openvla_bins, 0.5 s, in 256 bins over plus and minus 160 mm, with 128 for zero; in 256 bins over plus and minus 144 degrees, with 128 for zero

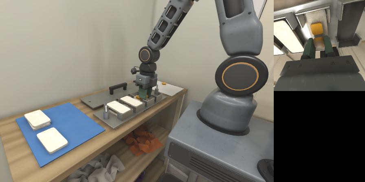R 39 19 616, -8 92 38, 65 -24 72, 27. Base. Camera 1164, 7 -92 -38

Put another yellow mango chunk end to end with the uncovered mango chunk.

127 139 133 128 128 128 83 128 128 128
